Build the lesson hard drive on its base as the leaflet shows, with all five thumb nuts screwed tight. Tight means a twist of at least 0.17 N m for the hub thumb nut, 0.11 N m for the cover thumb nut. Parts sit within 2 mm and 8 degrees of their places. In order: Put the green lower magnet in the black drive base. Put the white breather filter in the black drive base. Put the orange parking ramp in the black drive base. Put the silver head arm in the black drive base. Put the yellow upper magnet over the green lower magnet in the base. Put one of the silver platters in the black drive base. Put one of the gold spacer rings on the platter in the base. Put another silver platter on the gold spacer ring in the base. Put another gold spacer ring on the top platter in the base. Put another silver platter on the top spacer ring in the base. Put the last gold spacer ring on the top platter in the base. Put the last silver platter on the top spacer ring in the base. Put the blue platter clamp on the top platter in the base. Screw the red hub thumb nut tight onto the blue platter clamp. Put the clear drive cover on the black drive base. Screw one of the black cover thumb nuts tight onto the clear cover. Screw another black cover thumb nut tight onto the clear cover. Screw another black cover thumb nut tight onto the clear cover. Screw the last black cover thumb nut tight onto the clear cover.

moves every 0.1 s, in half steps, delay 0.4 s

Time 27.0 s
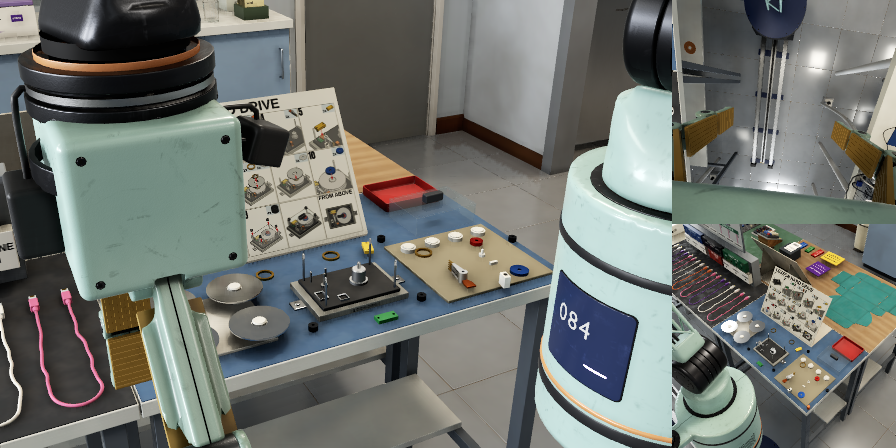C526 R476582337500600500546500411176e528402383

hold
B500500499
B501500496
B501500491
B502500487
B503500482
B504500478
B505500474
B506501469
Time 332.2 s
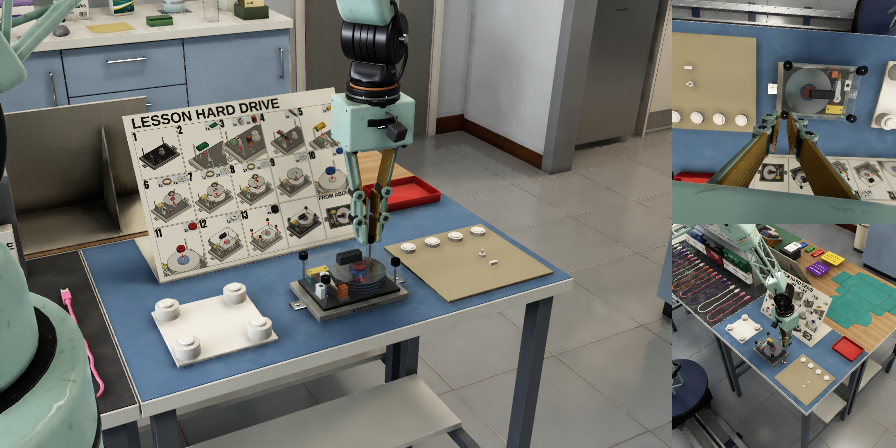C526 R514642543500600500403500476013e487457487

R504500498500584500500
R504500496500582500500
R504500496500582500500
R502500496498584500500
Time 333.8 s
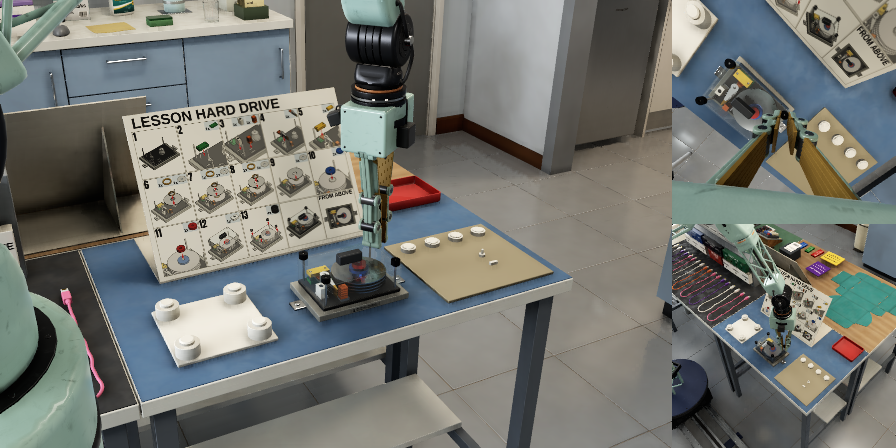C526 R516643539501600500551500586013e488456486

R494500500500582502500
R494500500500584502500
R494500502502574502500
R496500502502542502500
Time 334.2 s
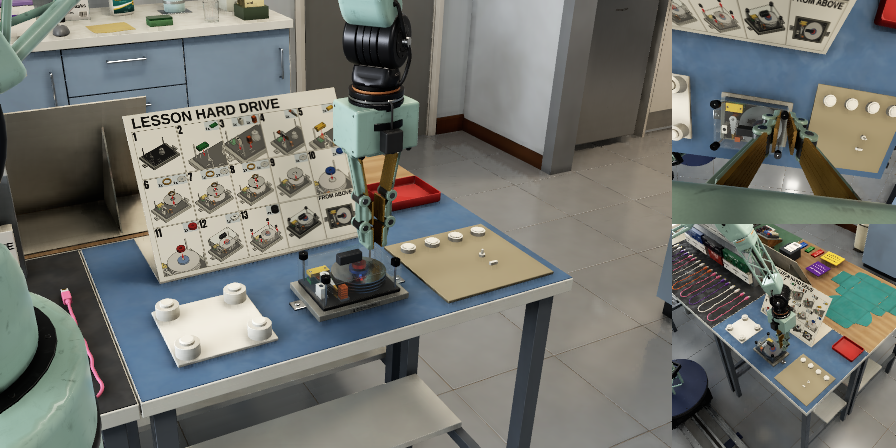C526 R515643538501600500594499534013e488456485

R498500500500514500500
R500500500
hold
R500500500500500500514
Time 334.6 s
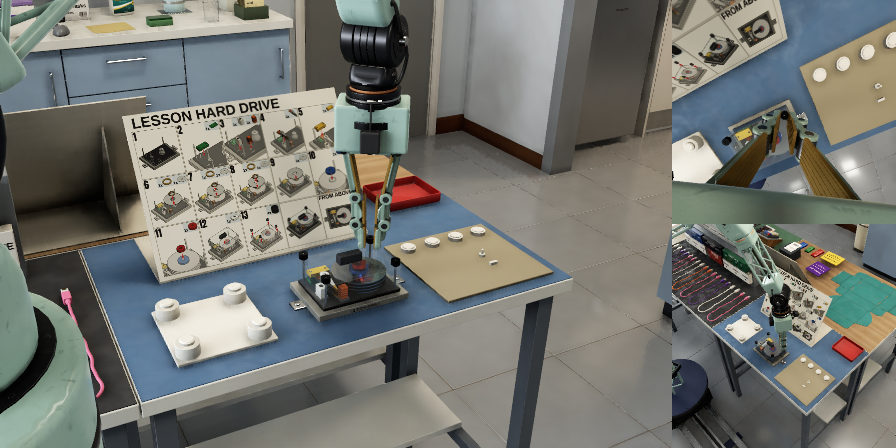C526 R514643538500600500598500480013e488455485

R500500500500500500507
hold
hold
R500500500500490500500
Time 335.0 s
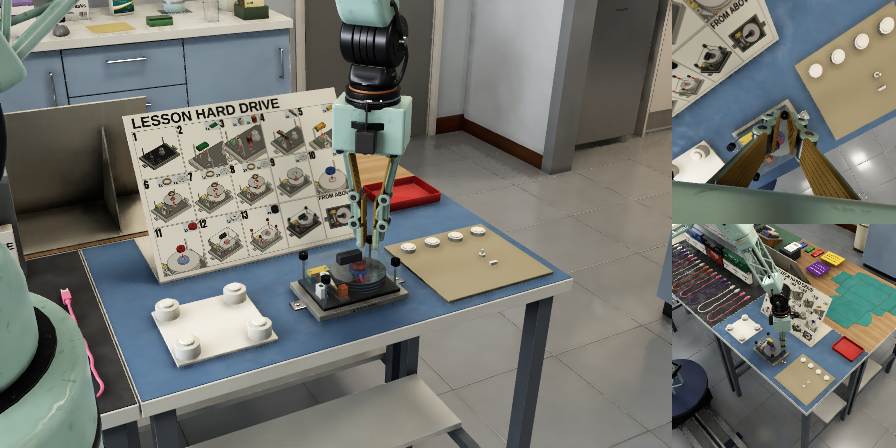C526 R514643538500600500598500478013e487456486

R504500502500458500500
R506500502500430500500
R506500502500416500500
R504500504500414500500
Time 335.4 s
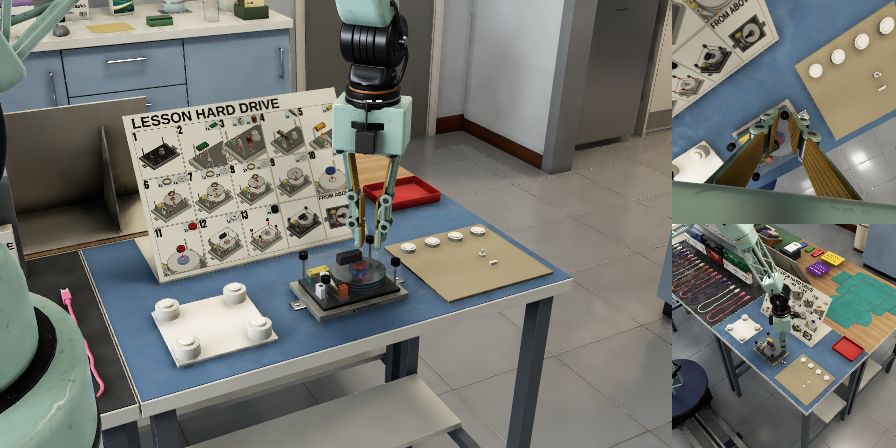C526 R514643538500600500598500480021e487456486

R504500504500416500500
R504500504500416500500
R502500504500416500500
R500500506500416500500
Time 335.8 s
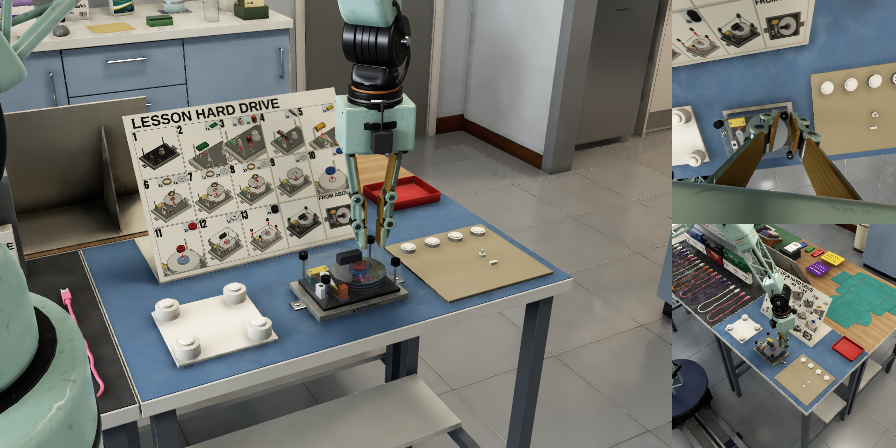C526 R515643539500600500594500535021e488456486

R500500506500416500500
R500498504500416500500
R498498502500414500500
R498500502500414500500
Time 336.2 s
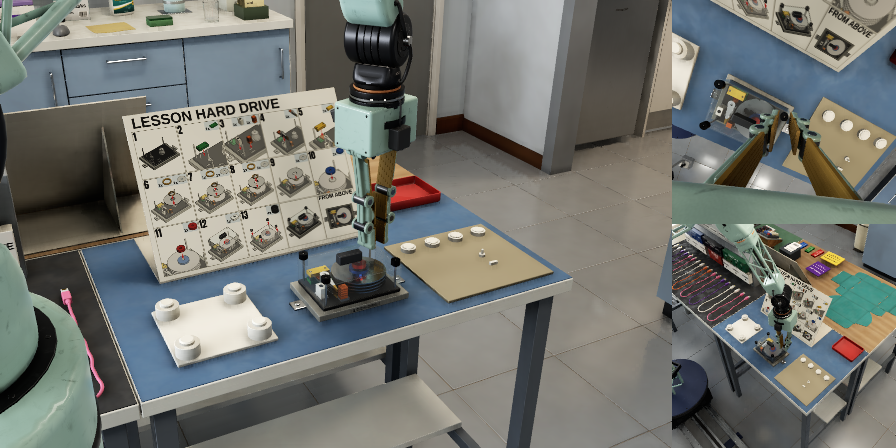C526 R515643540500600500556500583021e488456486

R498500502500416500500
R498500502500416500500
R496500502500416500500
R496500500500416500500
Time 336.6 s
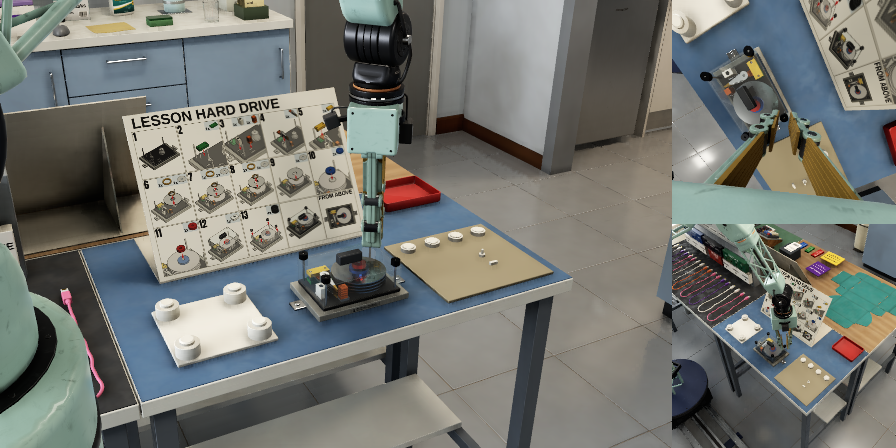C526 R515642540500600500498500600021e488457486

R498500500500416500500
R500500500500416500500
R500500498500416500500
R498500498500416500500
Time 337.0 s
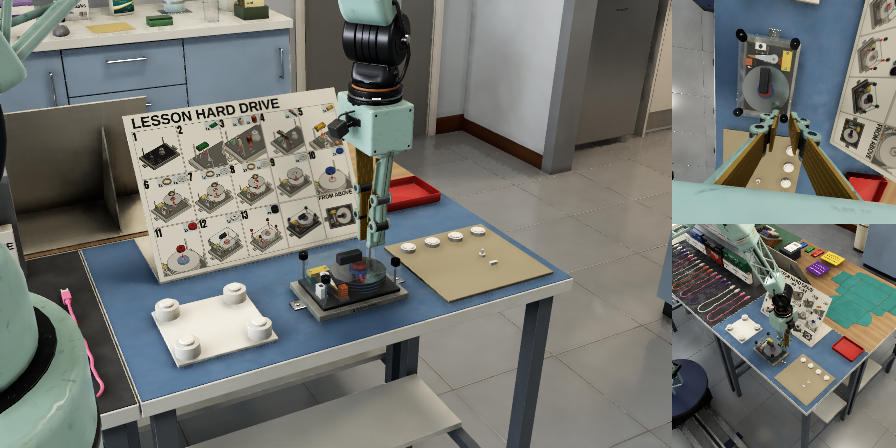C526 R514642541500600500441500581021e487457486

R498498498500416500500
R500500500500416500500
R500500500500416500500
R500500500500416500500
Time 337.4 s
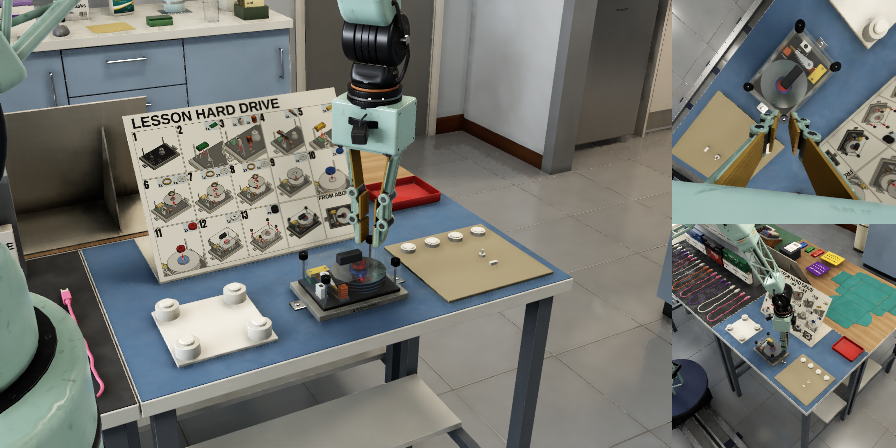C526 R514642540500600500405500532021e487456486

R500500500500414500500
R500500500500414500500
R500500500500416500500
R500500500500416500500
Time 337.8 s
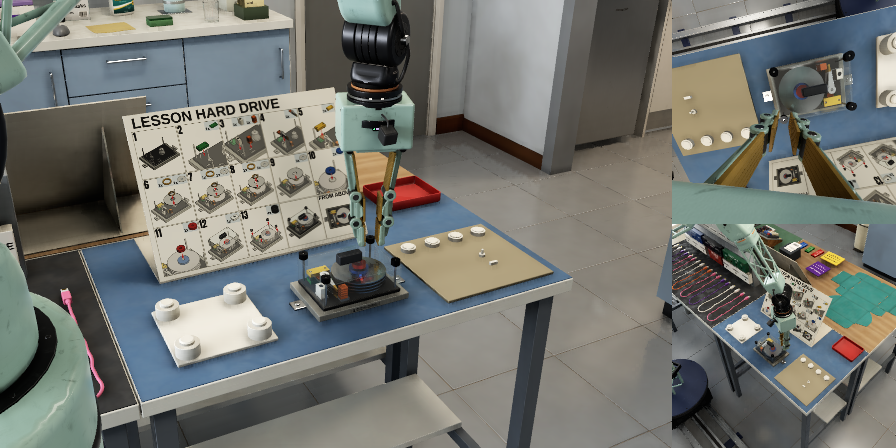C526 R514642540500600500404500471021e487456486

R500500500500416500500
R500502500500416500500
R500500500500416500500
R500500500500416500500
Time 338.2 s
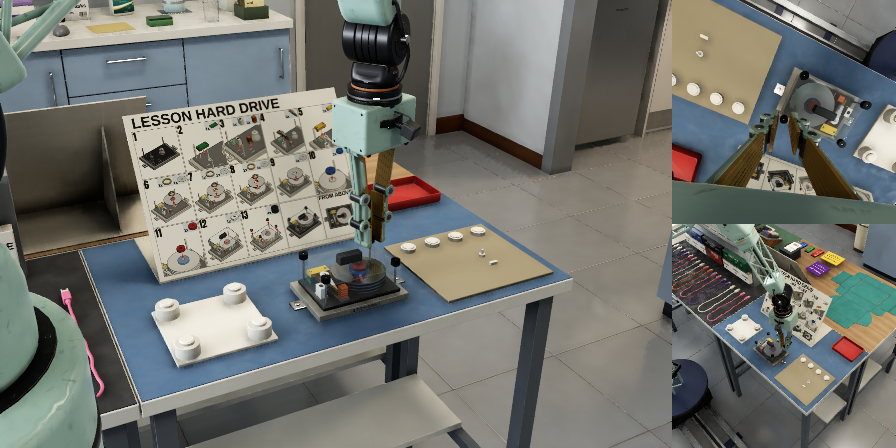C526 R514642540500600500439500421021e488456486

R500500500500416500500
R500500500500416500500
R500500500500416500500
R500500500502434500500
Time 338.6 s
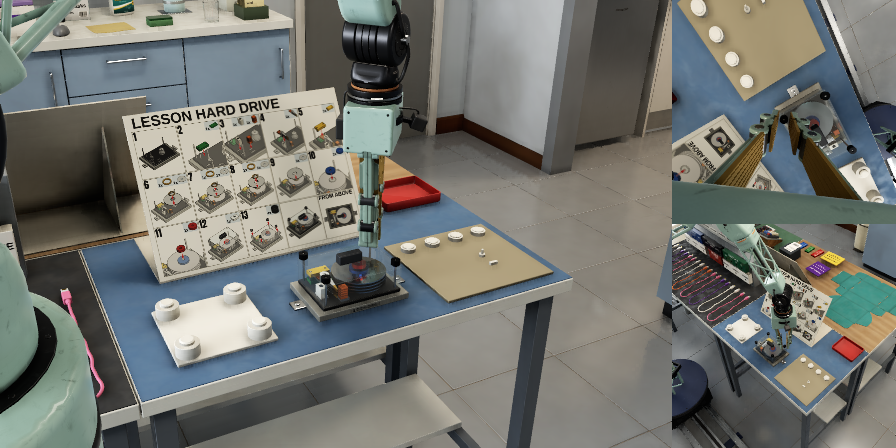C526 R514642540500600500496500400021e488456486

R500500500502466500500
hold
hold
R500500500500502500488
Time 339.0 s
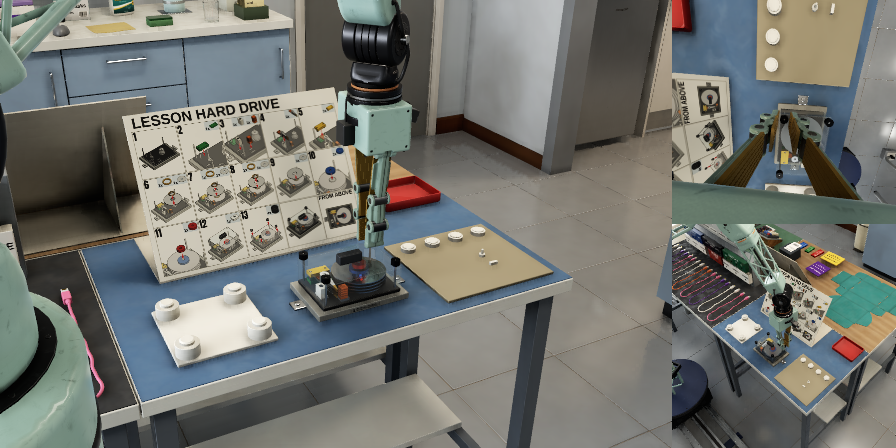C526 R514642540500600500551500414021e487456486

hold
hold
hold
hold
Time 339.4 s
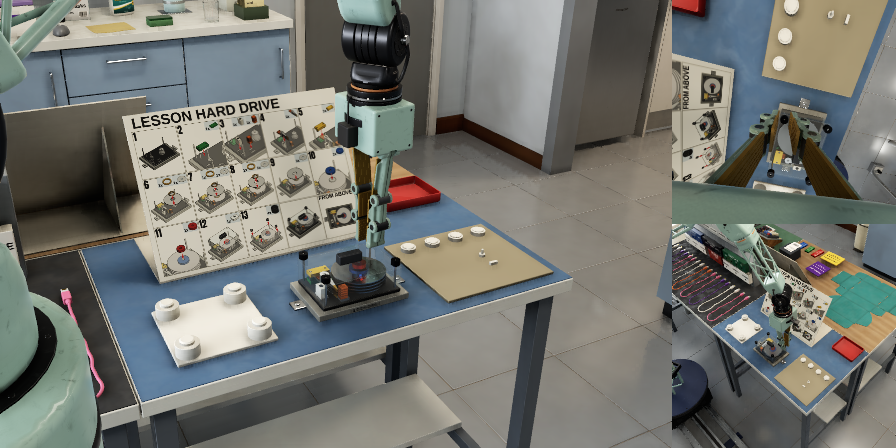C526 R514642540500600500554500416021e488456486

hold
R500500502500506500495
R500500502500534500500
R500500502500566500500
R500500500500582500500
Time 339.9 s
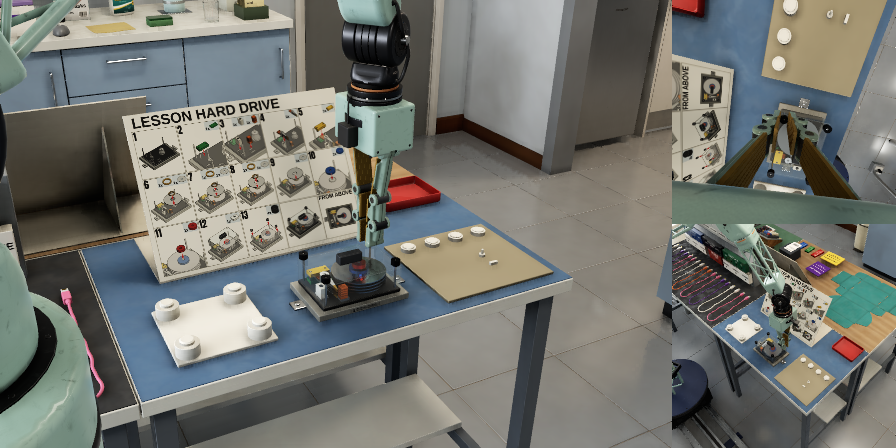C526 R514642540500600500554500416014e488456486

R500500500500584500500
R500500500500586500500
R500500500500586500500
R500500500500584500500
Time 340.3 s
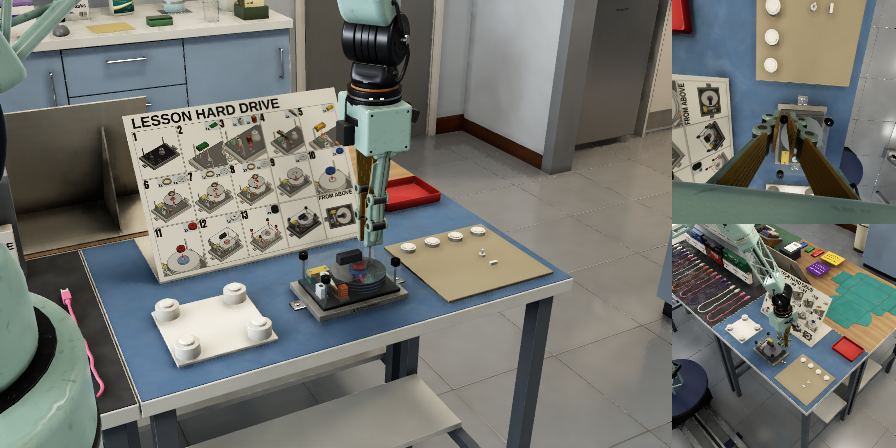C526 R514642540500600500525500403014e487456486

R500500500500584500500
R500500500500584500500
R500500500500584500500
R500500500500584500500
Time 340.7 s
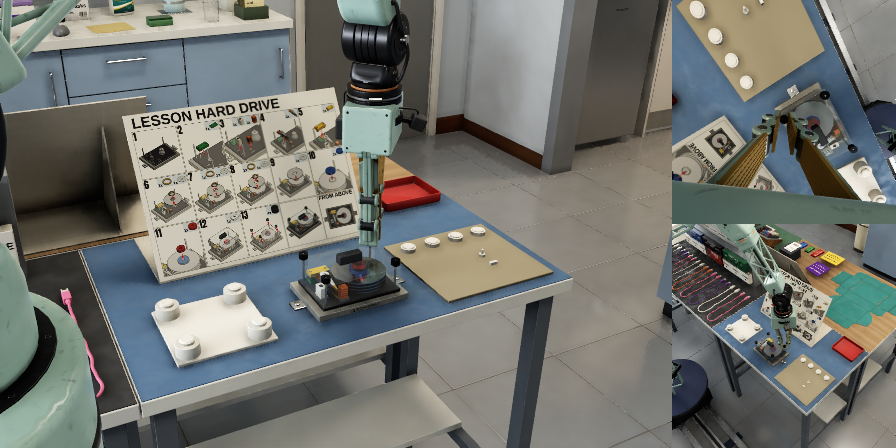C526 R514642540500600500464500407014e487456486

R500500500500586500500
R500500500500586500500
R500500500500584500500
R500500500500584500500
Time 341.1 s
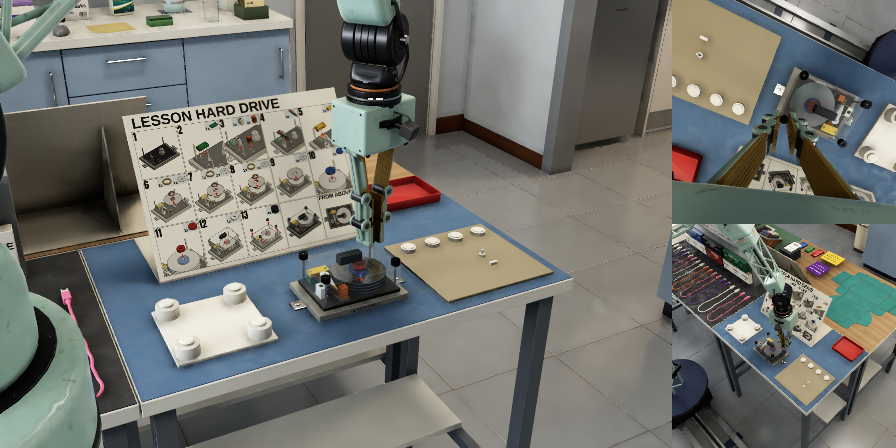C526 R514642541500600500417500444014e487456486

R500500500500584500500
R500500500500584500500
R500500500500584500500
R500500500502584500500
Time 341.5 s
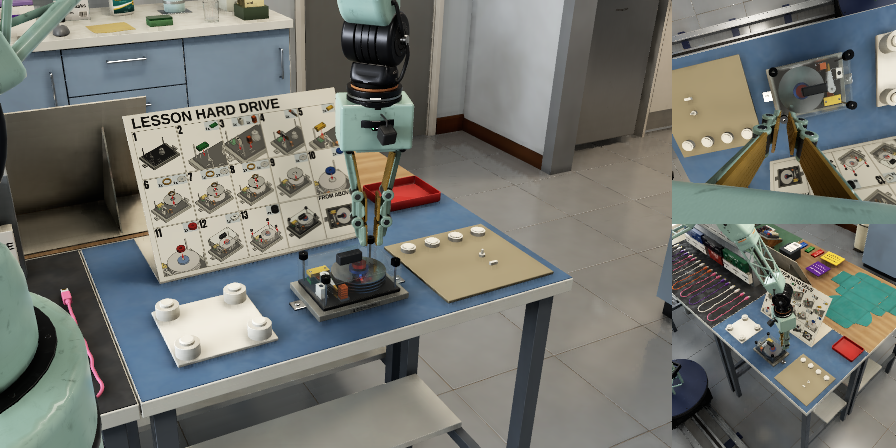C526 R514642541500600500400500502014e487457486

R500500500502584500500
R500500500500584500500
R498500500498586502500
R498500500500586502500
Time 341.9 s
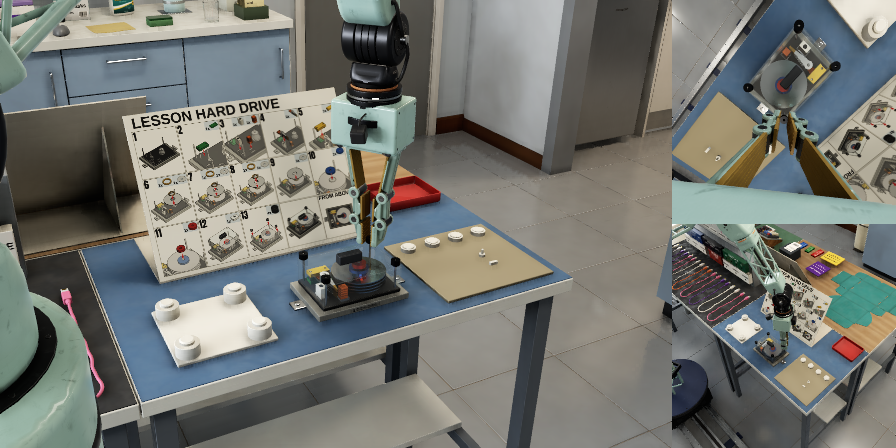C526 R514642541500600500420500560014e487456486

R498500500502584500500
R500500500502584500500
R500500500500584502500
R498500500500584502500
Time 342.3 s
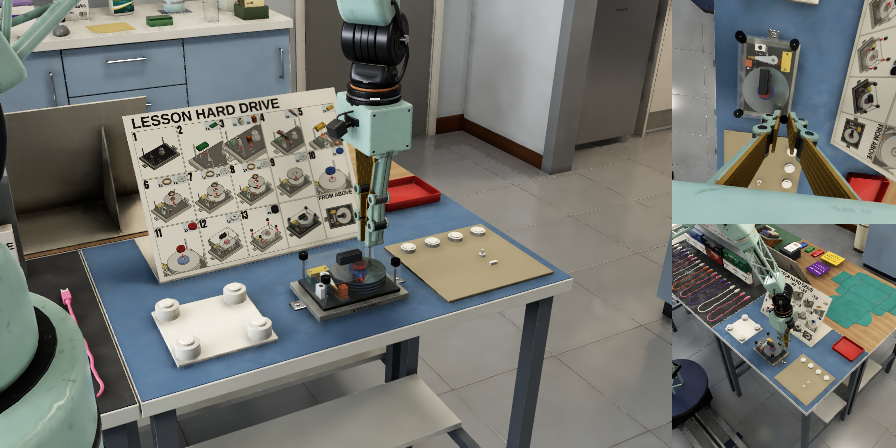C526 R514642541500600499462501592014e487457486

R498500500500584500500
R498500500498584498500
R498500502500584500500
R498500502502584502500
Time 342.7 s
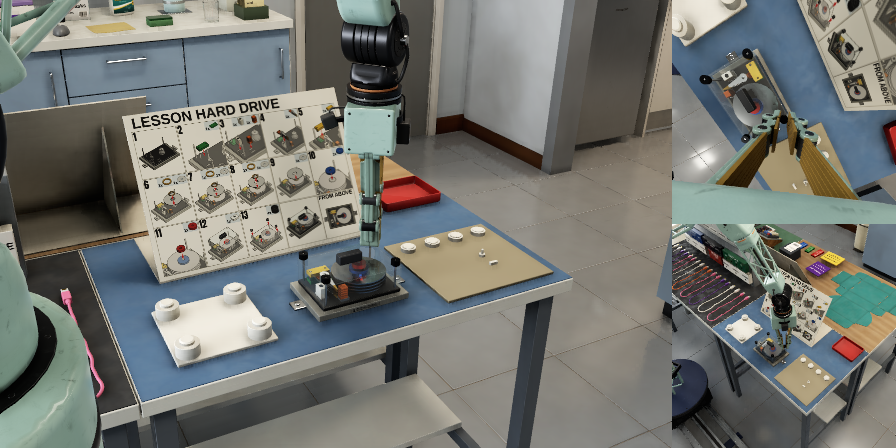C526 R514642540499600500530500595014e488457486

R500500500502584502500
R500500500500584500500
R500500500500584500500
R498500502500584500500
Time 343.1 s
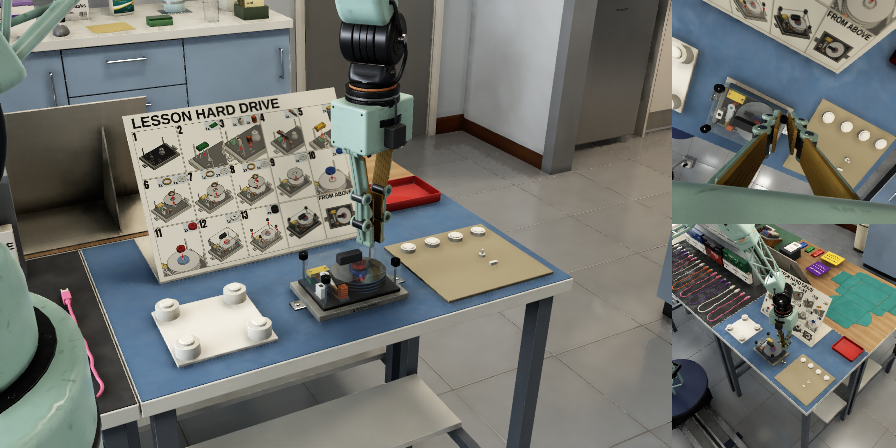C526 R514642540500600499579500561014e487457486

R500500502502572500500
R500500502500540500500
hold
hold
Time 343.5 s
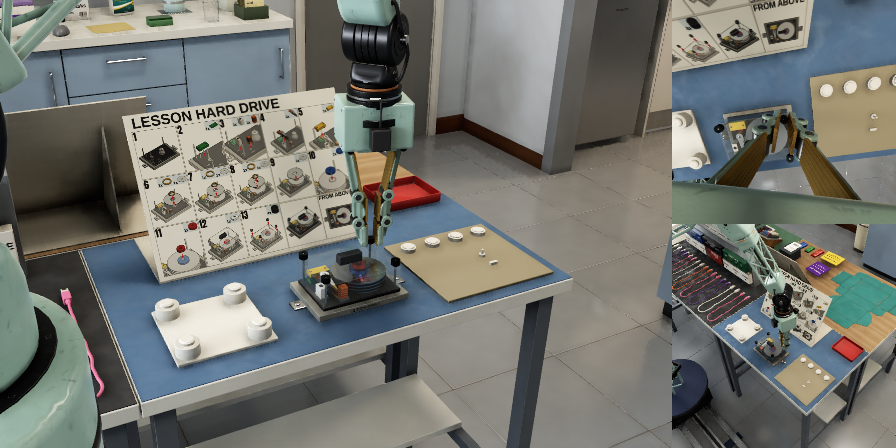C526 R514643540500600500600500504014e487457486

R500500502500500500514
R500500500500500500507
hold
hold
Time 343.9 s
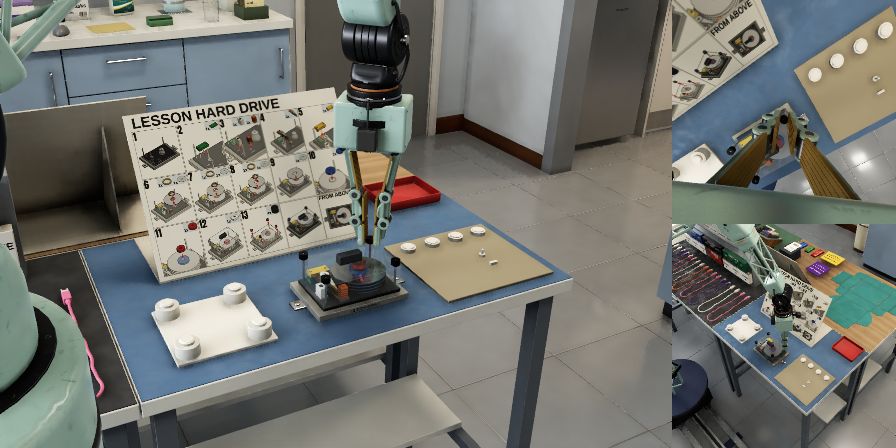C526 R514643540500600500598500478014e487457486

R500500500502496500500
R500500500500472500500
R500498500500438500500
R500500502500418500500
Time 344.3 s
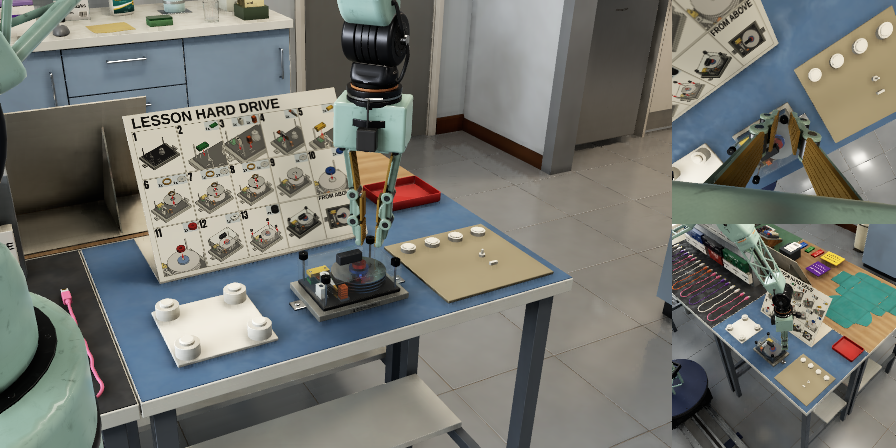C526 R514643540500600500598500478021e487457486

R500500500500412500500
R500500500500414500500
R500500500500414500500
R500500500500414500500
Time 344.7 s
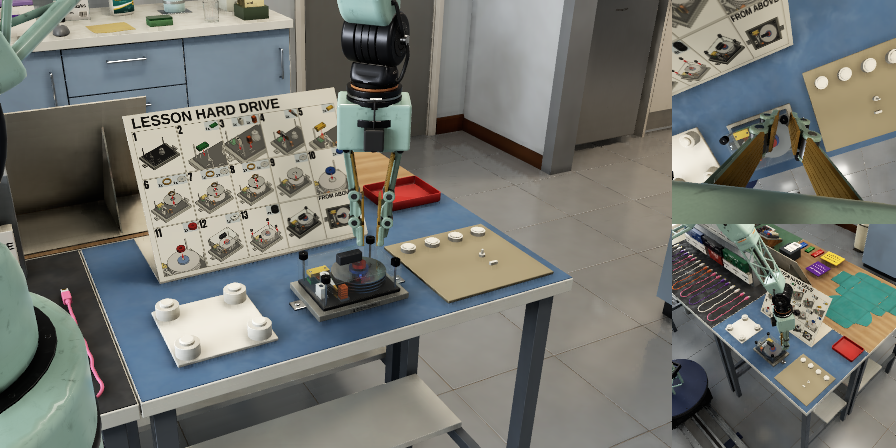C526 R514642541500600500600500507021e487456486

R500500500500414500500
R500500500500414500500
R500500498500414500500
R500500500500414500500
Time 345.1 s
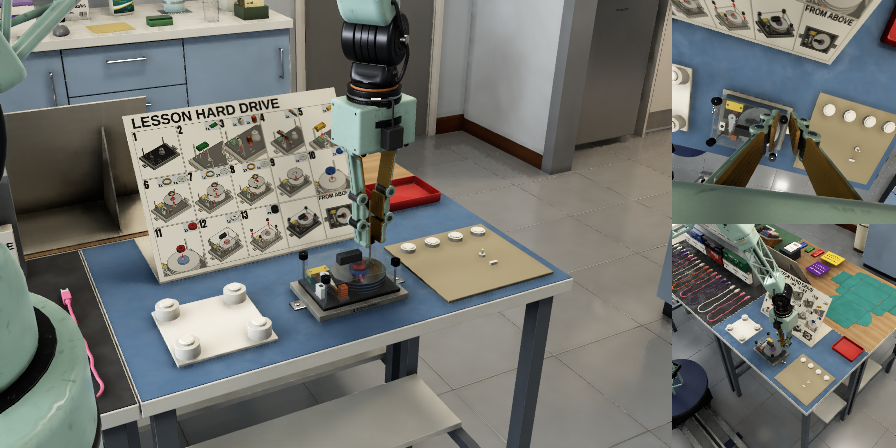C526 R514642541500600500571500570021e487456486

R500500500500414500500
R500500500500414500500
R500500500500414500500
R500500500500414500500
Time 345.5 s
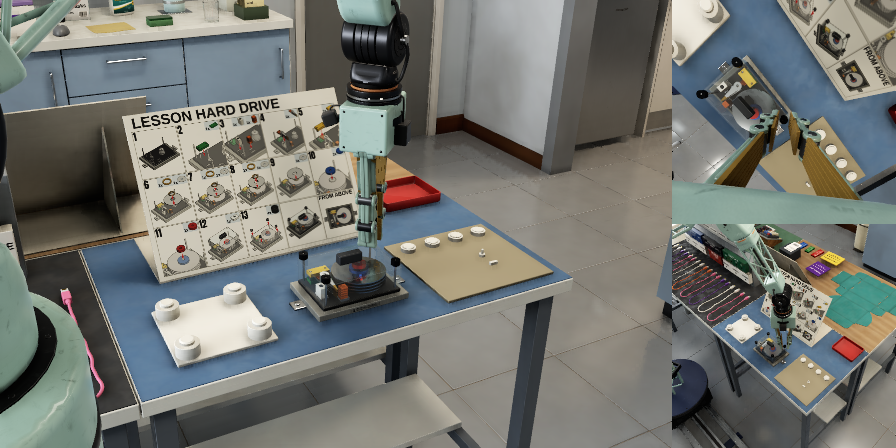C526 R514642540500600500517500599021e487456486

R500500500500414500500
R500500500500414500500
R500500500500414500500
R500500500500414500500
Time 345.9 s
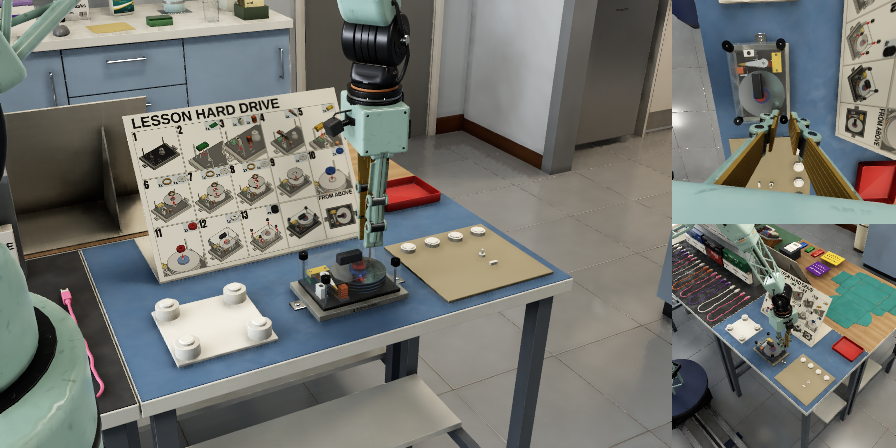C526 R514642541500600500455500590021e487456486

R500500500500414500500
R500500500500412500500
R500500500500414500500
R500500500500414498500
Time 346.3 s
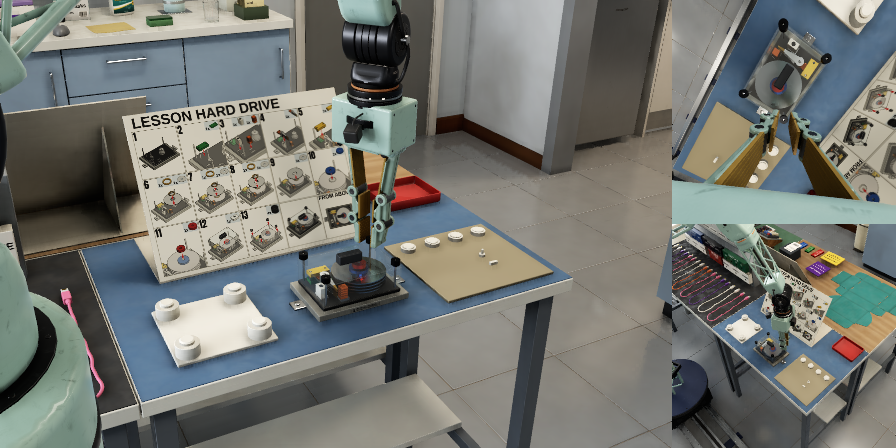C526 R514642541500600500415500553021e488456486

R500500500500414498500
R500500500500414500500
R500500500500414500500
R500502500500414500500
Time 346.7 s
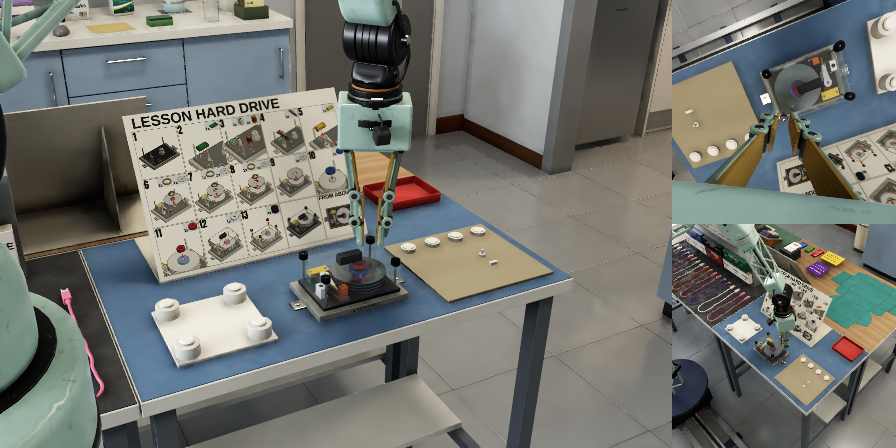C526 R514642541500600500401500485021e488456486

R498500500500414500500
R500500500500414500500
R500500500500416500500
R500500500500442500500
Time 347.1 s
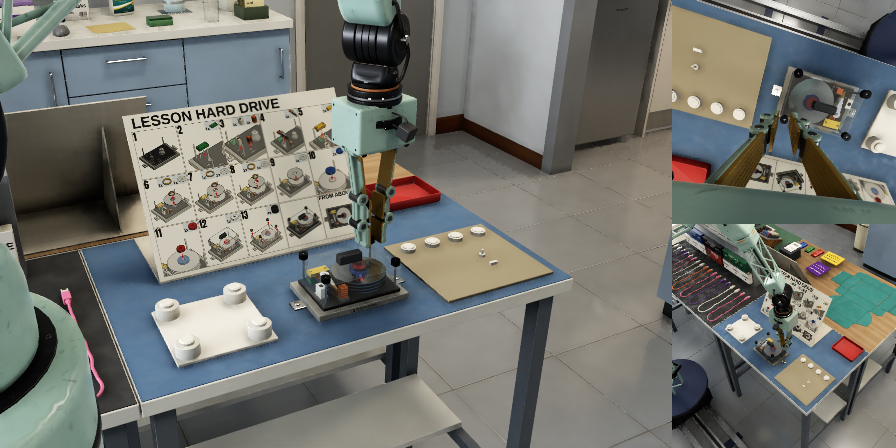C526 R514642541500600500429500430021e487456486

R500500500500476500500
hold
hold
R500500500500500500488
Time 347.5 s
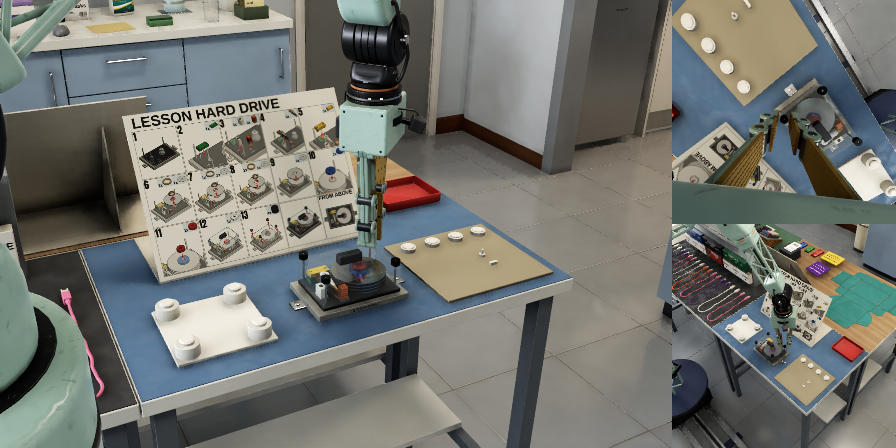C526 R514642541500600500477500403021e487457486

hold
hold
hold
R500500500500504500500
R500500500500528500495
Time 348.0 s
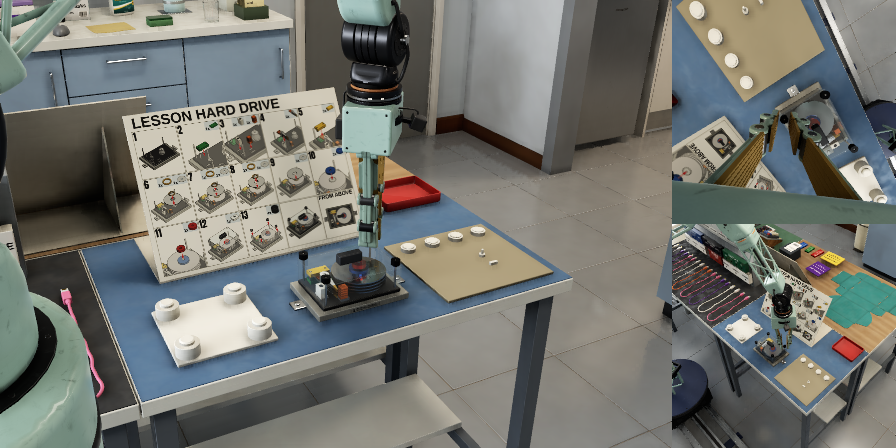C526 R514642541500600500479500402020e487456486

R500500500500562500500
R500500500500582500500
R500500500500586500500
R500500500500586500500
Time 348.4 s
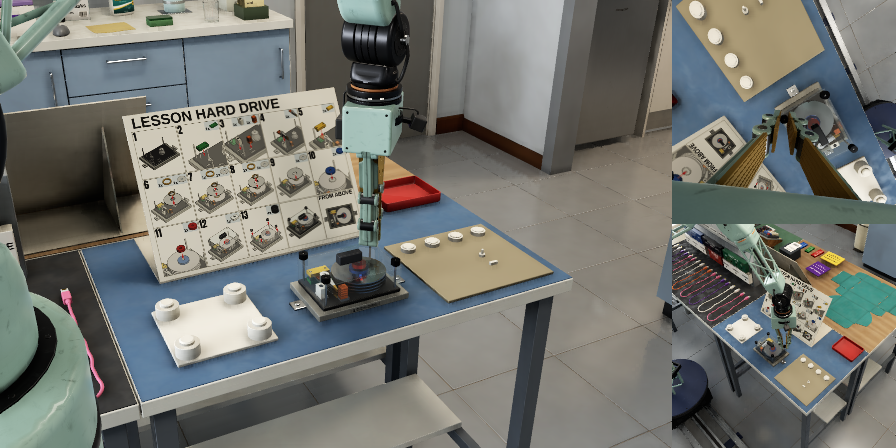C526 R514642540500600500476500403014e487456486

R500500500500586500500
R500500500500586500500
R500500500500586500500
R500500500500586500500
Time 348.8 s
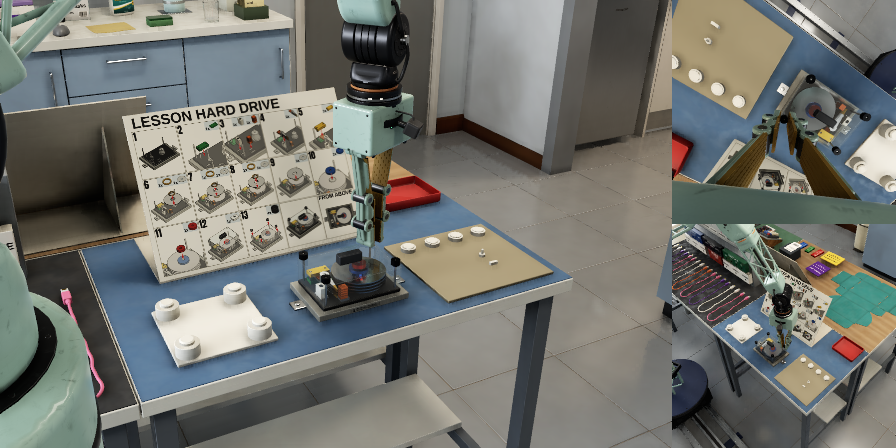C526 R514642541500600500427500432014e487456486

R500500500500586500500
R500500500500586500500
R500500500500586500500
R500500500500586500500
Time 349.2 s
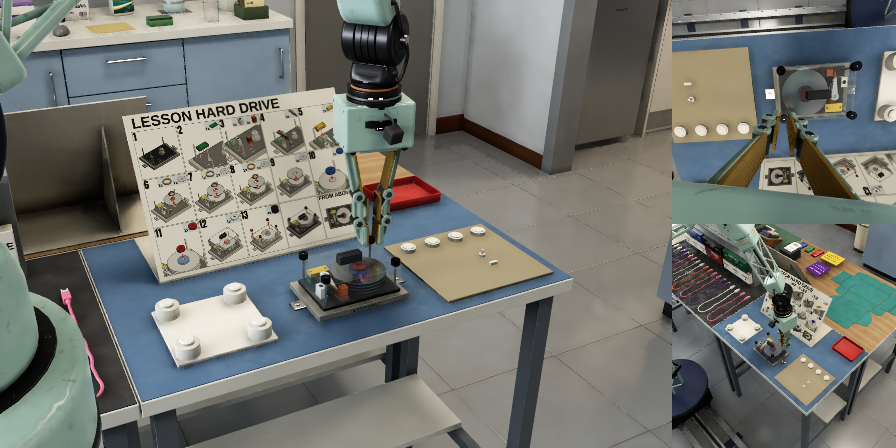C526 R514642541500600500401500488014e487456486

R500500500500586500500
R498500500500586500500
R498500500502586500500
R498500500502586500500
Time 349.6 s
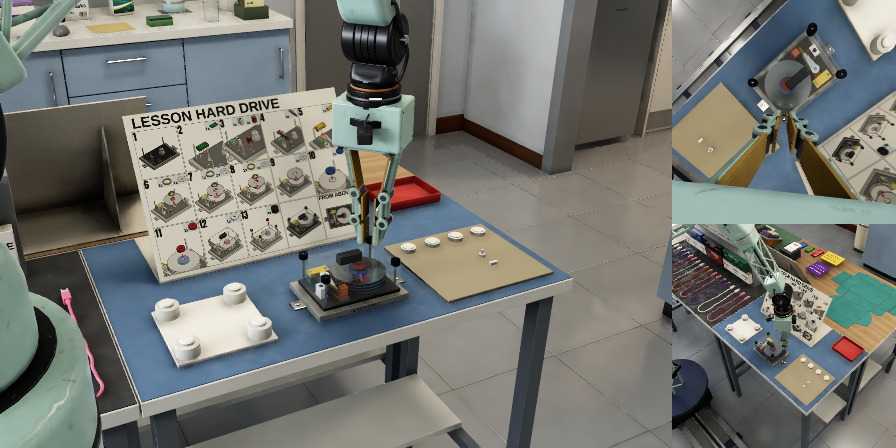C526 R514642541500600500409500541014e487457486

R500500500500586502500
R498500500498586502500
R498500500500586502500
R498500500502586498500
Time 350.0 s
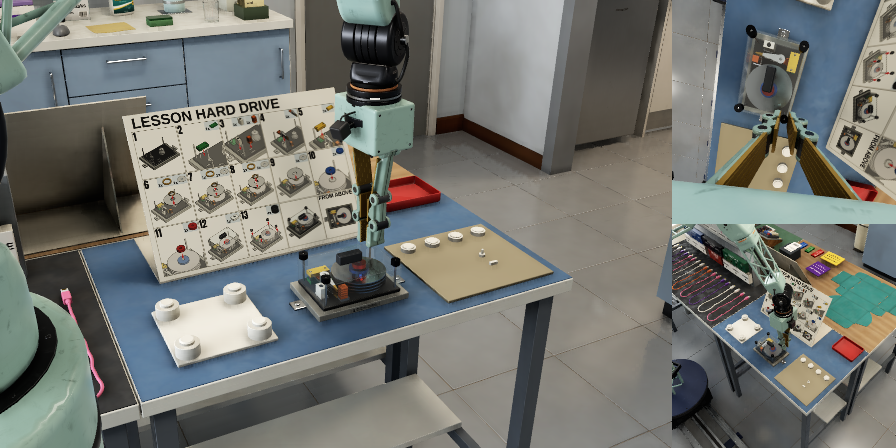C526 R514642540501600500458500591014e487456486

R498500500502586500500
R498500502500586502500
R498500500500586502500
R498500502500588500500
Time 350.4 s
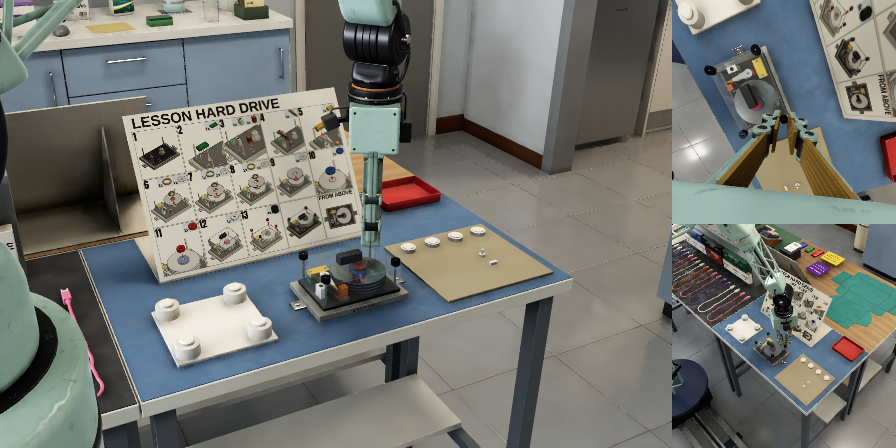C526 R515642540500600499511501599014e487457486

R498500502500586500500
R498500502500586500500
R500500502502586502500
R500500502502586500500
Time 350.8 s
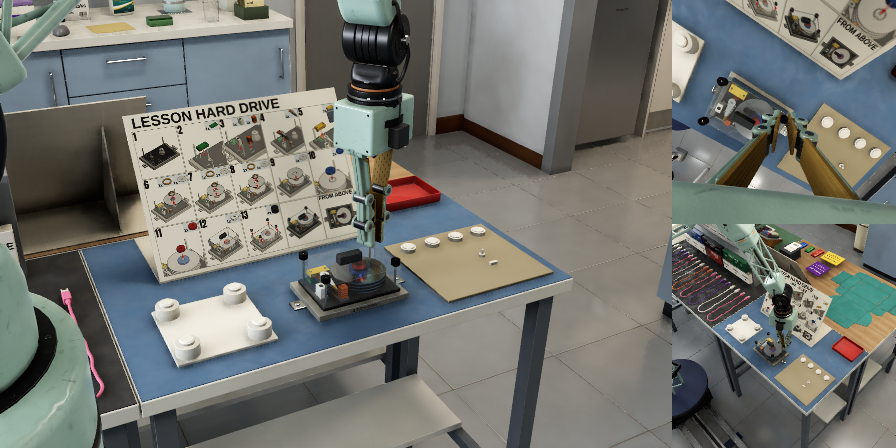C526 R514643540500600500573500568014e487457486

R500500502502584500500
R500500502500558498500
R500500502500524500500
hold
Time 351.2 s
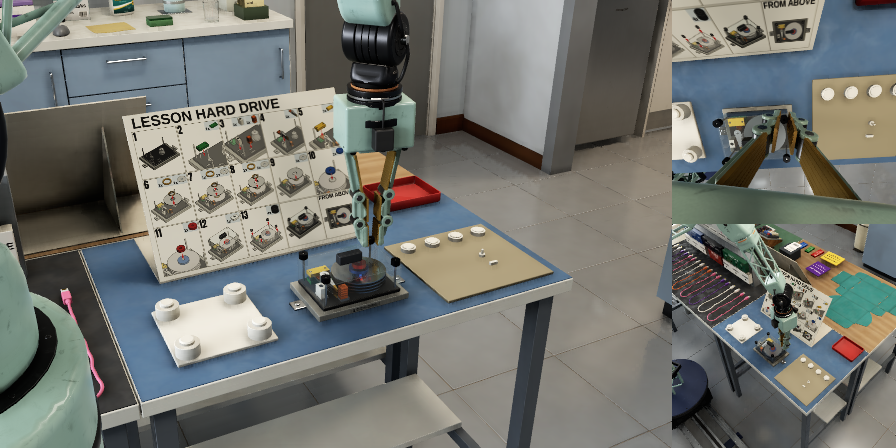C526 R514643540500600500599500512014e488457486

hold
R500500502502500500514
R500500502502500500507
hold
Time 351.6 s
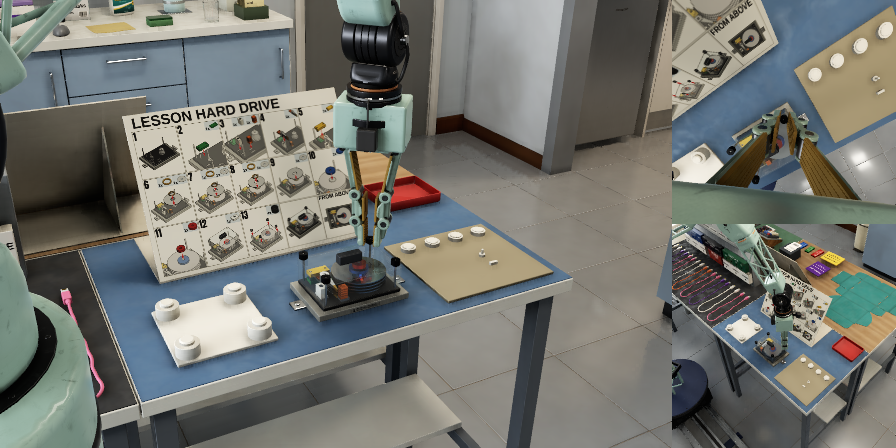C526 R514643540500600499598500478014e487457486

hold
R500500498500496500500
R500500498500470500500
R500500500500438500500
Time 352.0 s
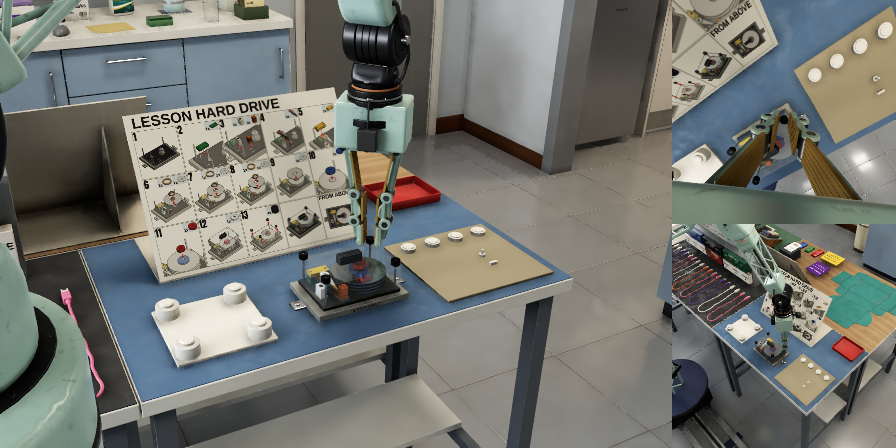C526 R514643541500600500598500478026e488457486

R500500500500418500500
R500500500500414500500
R500500500500414500500
R500500500500414500500
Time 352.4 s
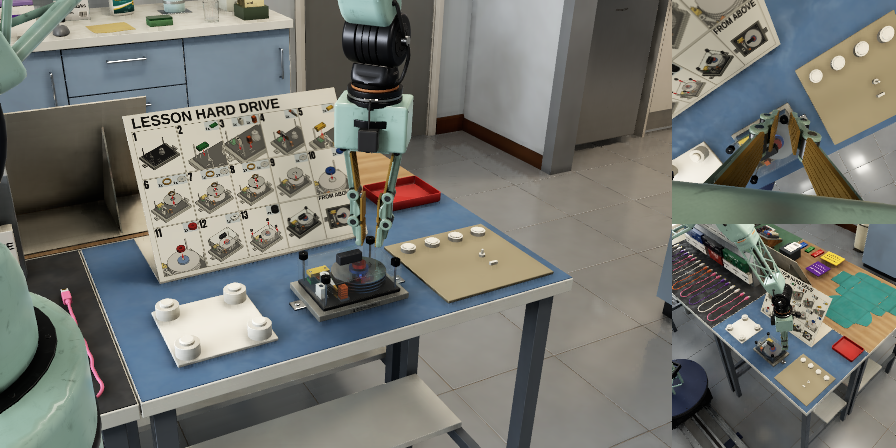C526 R514643540500600500600500492021e488456486

R500500500500414500500
R500500500500414500500
R500500500500414500500
R500500500500414500500
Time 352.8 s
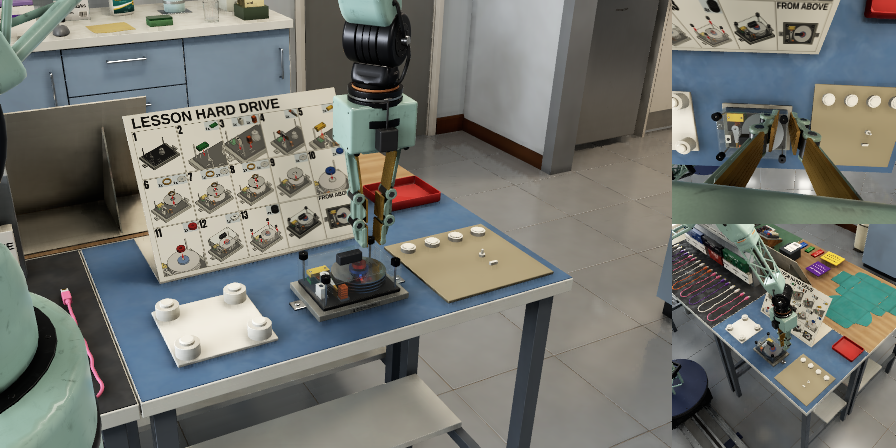C526 R514642540500600500586500551021e488457486

R500500500500414500500
R500500500500414500500
R500500500500414500500
R500500500500414500500
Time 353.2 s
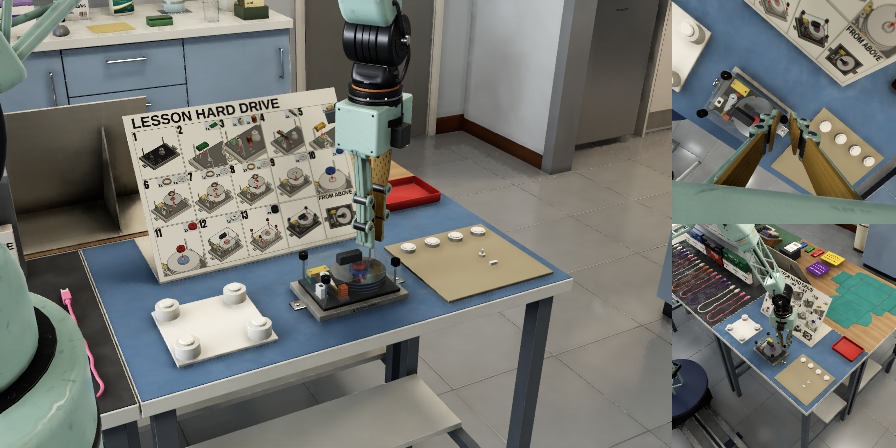C526 R514643540500600500539500592021e488457486

R500500500500414500500
R500500500500414500500
R500500500500414500500
R500500500500414500500
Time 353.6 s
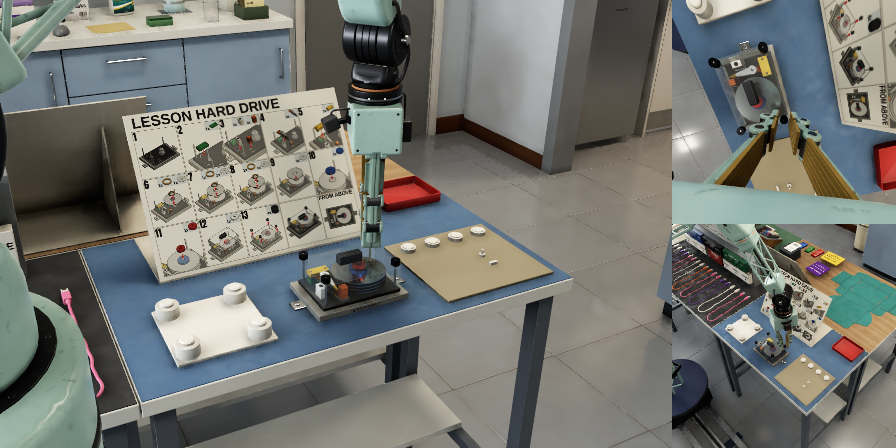C526 R514642540500600500477500597021e488457486

R500500500500414500500
R500500500500414500500
R500500500500414500500
R500500500500414500500
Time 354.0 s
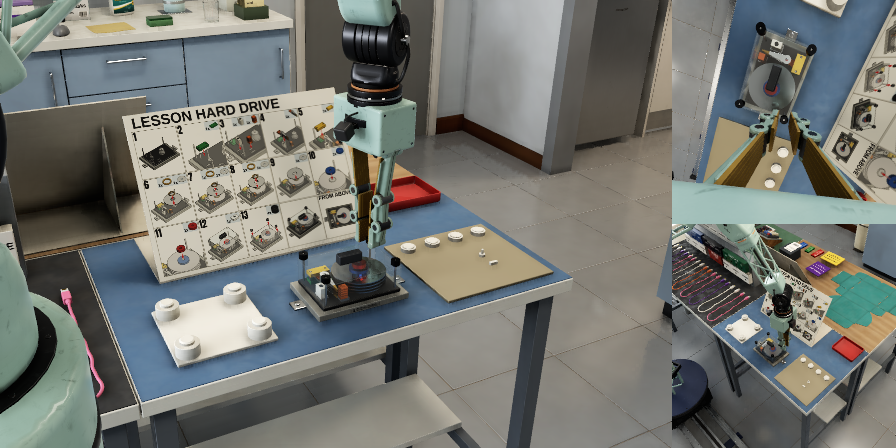C526 R514643540500600500425500566021e487457486

R500500500500414500500
R500500500500414500500
R500500500500414500500
R500500500500414500500
